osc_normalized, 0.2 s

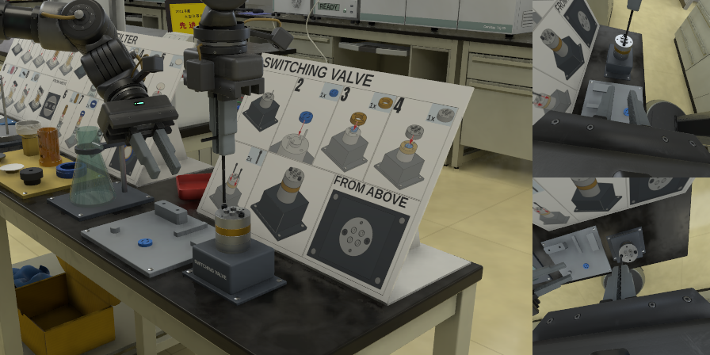R 594 -33 190, 0 1 -100, 14 -99 0, 3. L 570 113 124, 7 -78 -62, -100 -9 0, 24. Base. Camera 194 -764 423, 51 80 -32, 84 -54 0

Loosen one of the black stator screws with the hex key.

[-0.004, -0.006, -0.001, 0.000, 0.003, -0.672, 1.00, 0.000, 0.000, 0.000, 0.000, 0.000, 0.000, 0.56, 0.000, 0.000, 0.000]
